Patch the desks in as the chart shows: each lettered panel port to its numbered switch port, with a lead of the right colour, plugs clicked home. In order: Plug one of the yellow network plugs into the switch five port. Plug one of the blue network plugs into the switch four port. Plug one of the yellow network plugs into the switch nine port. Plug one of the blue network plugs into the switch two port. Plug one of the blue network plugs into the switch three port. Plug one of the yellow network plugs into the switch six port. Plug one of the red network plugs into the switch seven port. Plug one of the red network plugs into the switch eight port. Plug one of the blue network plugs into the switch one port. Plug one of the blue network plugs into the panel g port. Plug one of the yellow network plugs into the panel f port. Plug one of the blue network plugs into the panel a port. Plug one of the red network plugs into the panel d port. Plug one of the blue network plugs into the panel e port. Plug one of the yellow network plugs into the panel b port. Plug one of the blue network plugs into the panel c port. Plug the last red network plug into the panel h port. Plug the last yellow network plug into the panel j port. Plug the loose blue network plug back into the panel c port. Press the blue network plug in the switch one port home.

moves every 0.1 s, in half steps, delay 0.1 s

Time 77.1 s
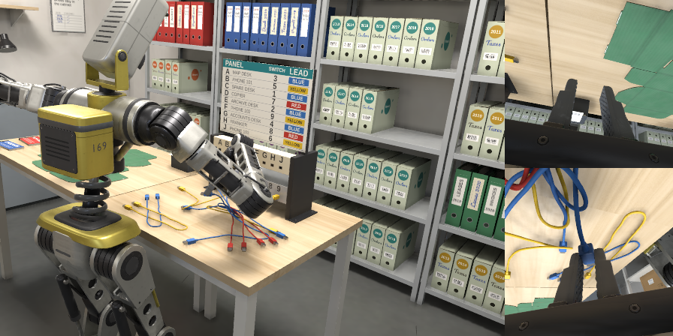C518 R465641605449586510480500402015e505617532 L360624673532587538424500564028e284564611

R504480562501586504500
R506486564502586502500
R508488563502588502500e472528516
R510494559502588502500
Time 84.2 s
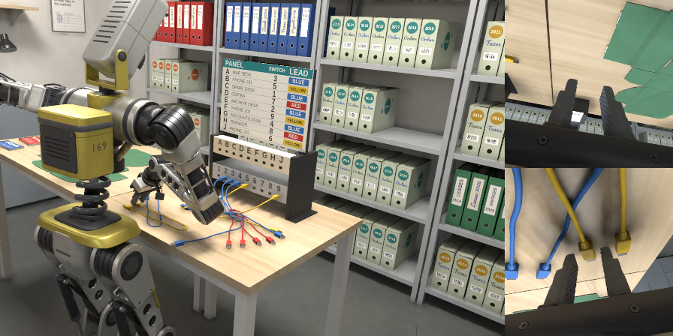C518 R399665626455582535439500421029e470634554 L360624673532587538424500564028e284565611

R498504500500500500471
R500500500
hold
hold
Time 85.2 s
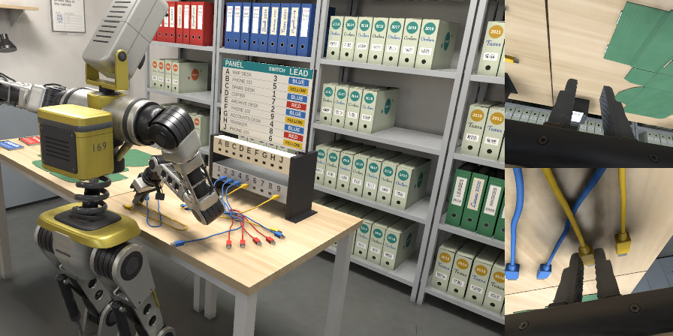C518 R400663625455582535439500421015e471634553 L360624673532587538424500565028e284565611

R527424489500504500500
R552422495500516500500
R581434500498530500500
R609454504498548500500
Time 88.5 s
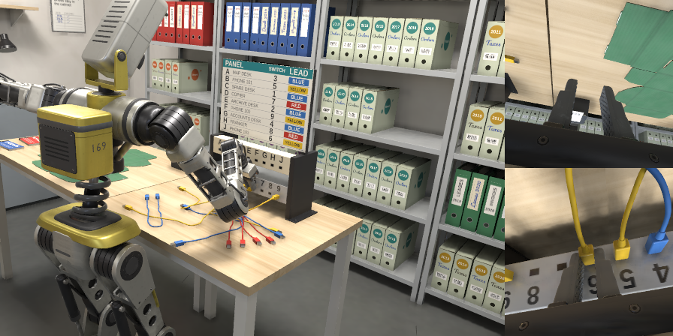C518 R505647638538581545423500564015e489628546 L360624672532587538424500565028e284564611

hold
R505502505
R500502498
hold
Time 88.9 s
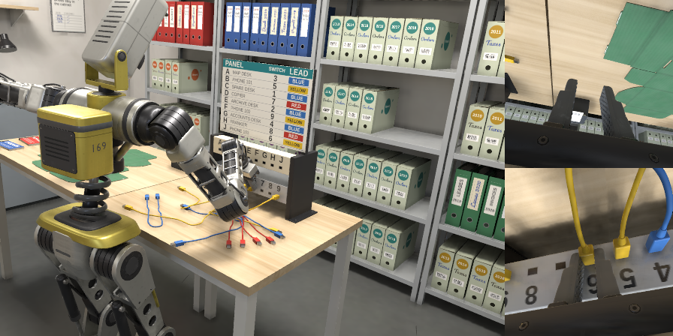C518 R505647639538581545423500564015e489628546 L360624672532587538424500565028e284565611

R500500498
hold
hold
R500500498500500500511
hold
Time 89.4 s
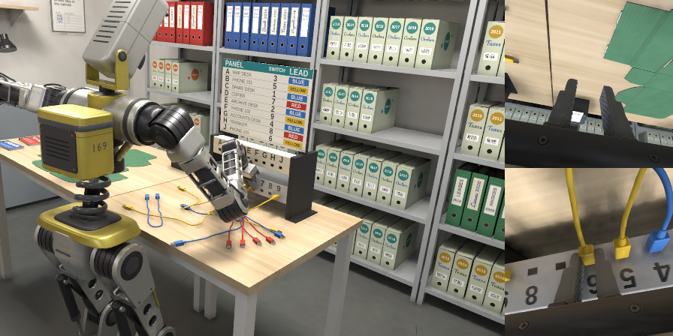C518 R505647639539580546423500564015e489628546 L360624673532587538424500564028e284565611

hold
hold
R496492497
R489476489
R488474487e522486497
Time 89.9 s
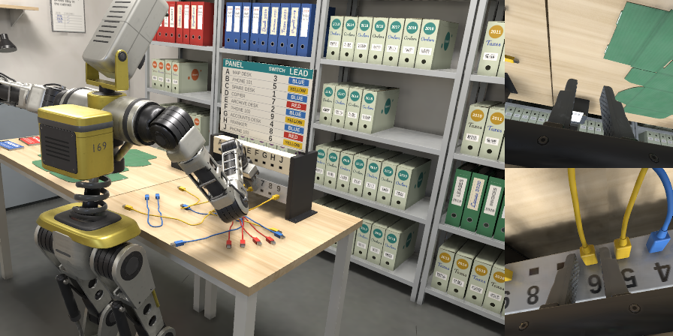C518 R505647638539580546423500564026e489628545 L360624673532587538424500565028e284565611

R493486495e544470494
Re556456495
Re556450497
Re552448497
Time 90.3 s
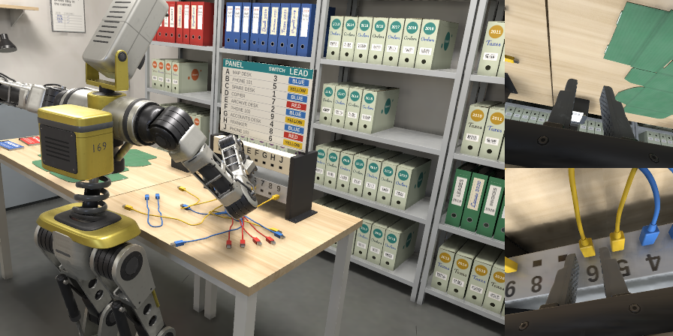C518 R503643637539580546423500564026e496623545 L360624673532587538424500565028e284565611

Re548446500
Re544444500
Re539444503
Re535444506
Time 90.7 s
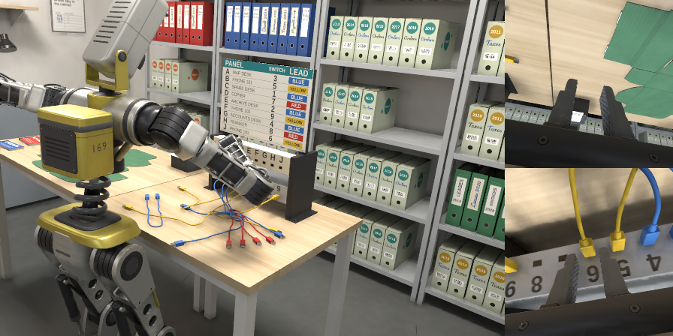C518 R503643637539580546424501564026e507611545 L360624673532587538424500565028e284565611

Re531444506
Re527442509
Re523442509
Re520442512
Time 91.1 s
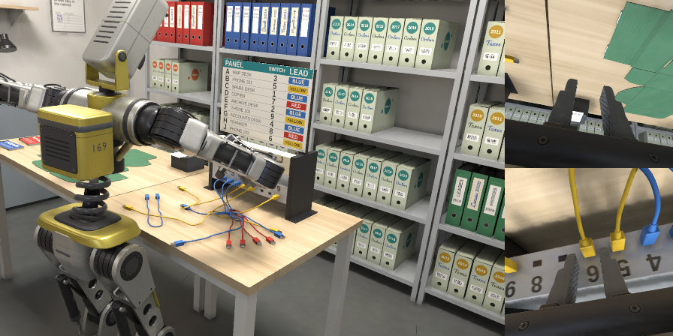C518 R503643637539580546423501564026e513599546 L360624673532587538424500565028e284565611

Re516444512
Re512444515
R498500500e510442515
Re506442517
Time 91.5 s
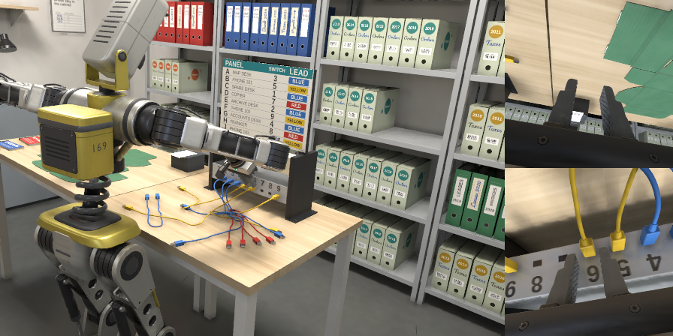C518 R504643637539580546423500564026e516587549 L360624673532587538424500564028e284565611

Re503442520
Re499442522
Re497442521
R499496496498502502503e494442519 Le500504500
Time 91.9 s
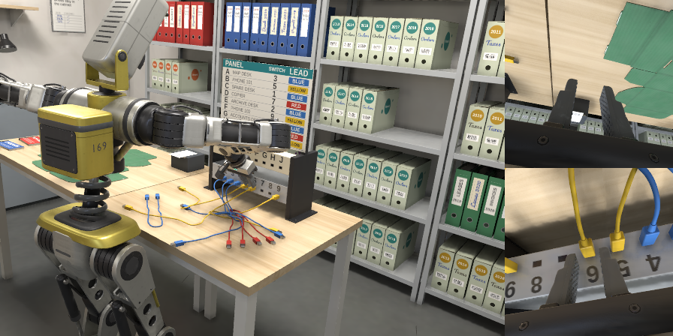C518 R503643637539580546424500564026e517575553 L360624673532587538424500564028e284565611

R497480478500512502500e499454504
R496468456500526500500e503472492
R510478434498550500500e501490496
R524496422498570502500e500504500 L500500500e500502500
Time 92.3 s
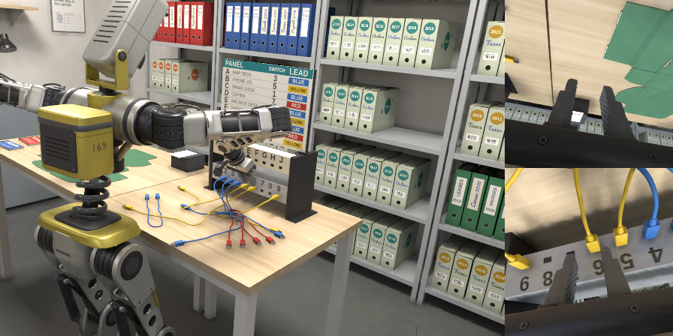C518 R503640632543580542430500571029e517565555 L360624673532587538424500565028e284565611

R529506414498582502500e502512498
R531506409498586500500e500516500
R529504408498586500500e503514494
R527506408498586500500e506516487
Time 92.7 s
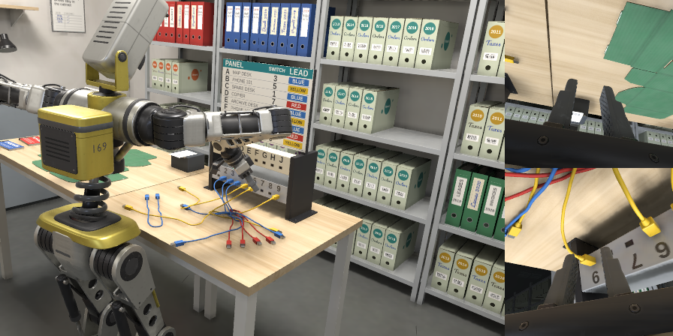C518 R508639614557581513478500598029e517567554 L360624673532587538424500565028e284566611

R525506408500586500500e508516481
R523506408500586500500e512514468
R519506409500586502500e512512464
R517508413500584502500
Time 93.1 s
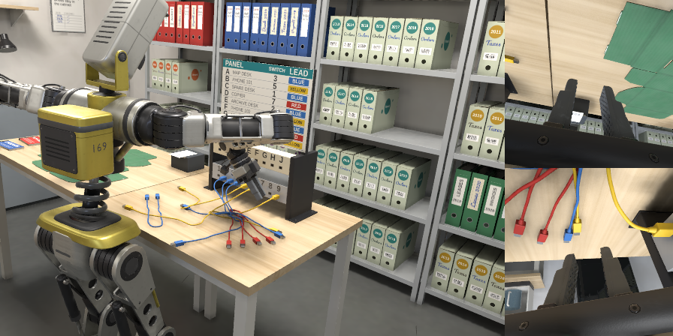C518 R514640595554581477540500592029e519570550 L360624673532587538424500565028e284566611

R516520421500574500500
R516536433500560500500
R512546452500538500500
R508552471500520500500
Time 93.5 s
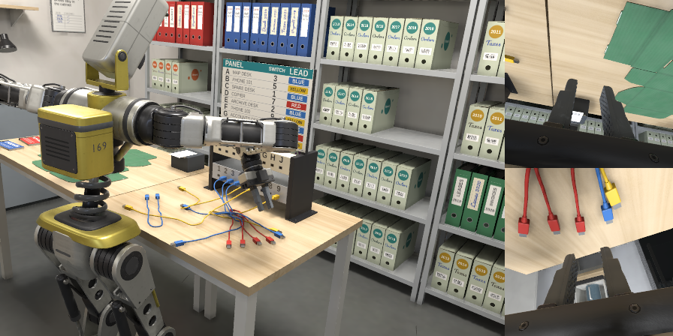C518 R517645578533582453582500558029e521574540 L360624673532587538424500565028e284565611

R506550483500508500500
R507544489
R503526494500500500500
hold
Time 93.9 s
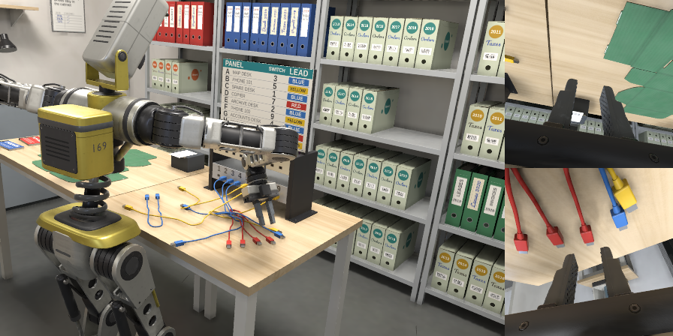C518 R519655573529582450587500550029e521578539 L360624673532587538424500565028e284565611

hold
hold
R505510493
R508524485
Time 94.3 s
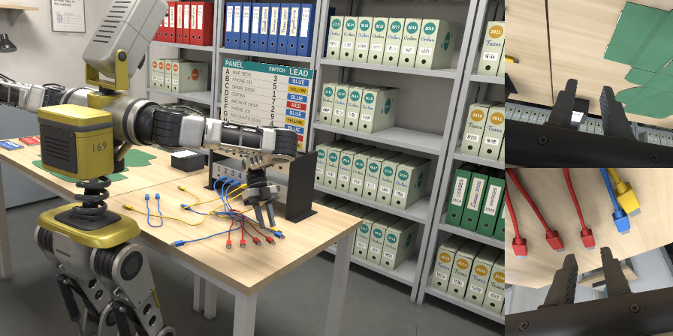C518 R519656573529582450587500550029e521579539 L360624673532587538424500565028e284565611

R510534481
R508534481500502500500e499508496
R506528487e500504498
R503520494
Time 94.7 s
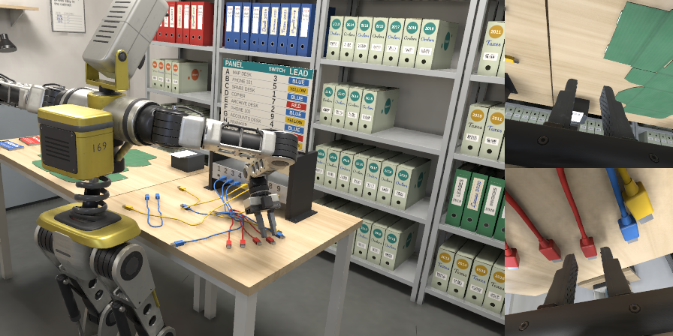C518 R521663569528582450587500549029e521581537 L360624673532587538424500565028e284565611

R502512498
R500504500500500500471
hold
R500500500
hold
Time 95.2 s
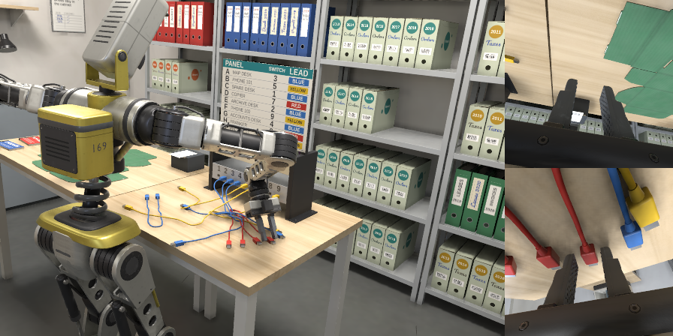C518 R521665569528582450587500549029e521581537 L360624673532587538424500565028e284565611

hold
hold
hold
hold
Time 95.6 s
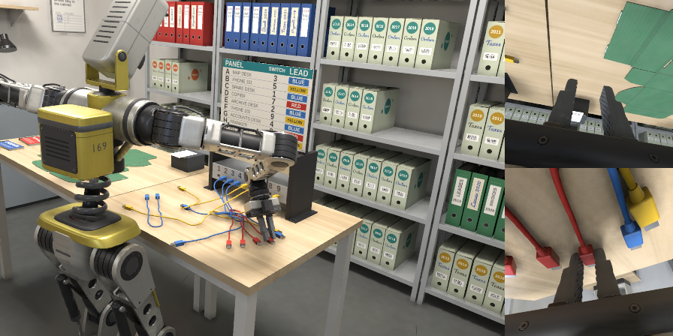C518 R521665569528582450587500549015e521582537 L360624673532587538424500565028e284565611

hold
hold
R500496502
R497482506
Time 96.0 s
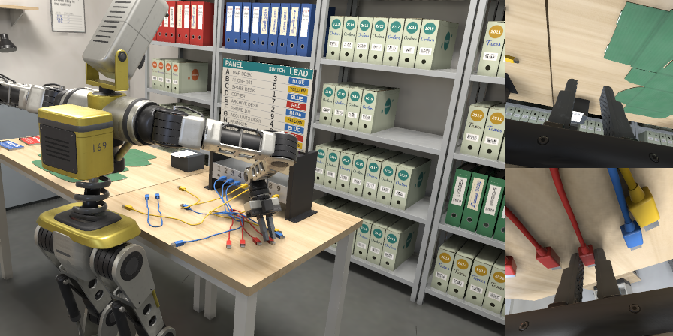C518 R521665569528582450587500549015e521582537 L360624673532587538424500565028e284565611

R492462513
R490440517
R489422522500498500500
R489414524500492500500e503462506
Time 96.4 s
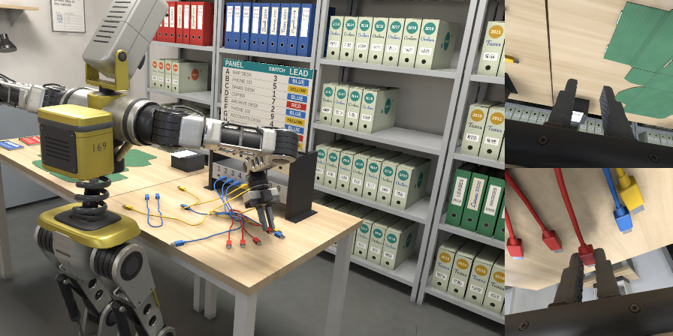C518 R519656571528582450587500549015e521579537 L360624673532587538424500564028e284565611

R488416530498482500500
R486436546498456500500
R482458561500430500500
R481474569500416500500
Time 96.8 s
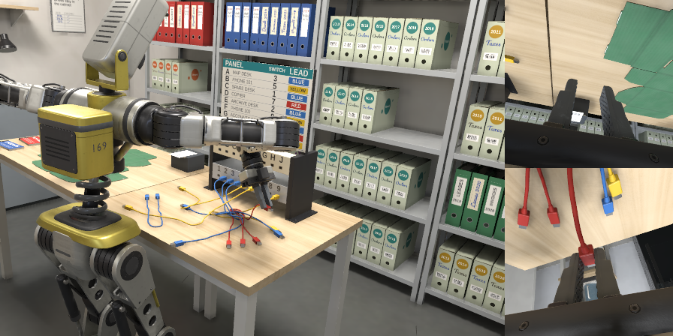C518 R517640580539582458573500568015e521572539 L360624673532587538424500564028e284565611

R479484571500412500500e495484527
R477490572500412500500e495482521
R475494572500412502500e497482510
R473500572500412502500e499486504
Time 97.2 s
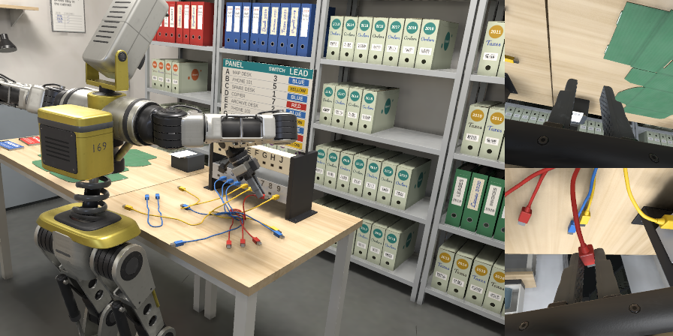C518 R512637595557582490518500598015e520568545 L360624673532587538424500565028e284565611

R471508572502412500500
R469516571502412500500
R468522569500414500500
R478526567500426502500e501498494
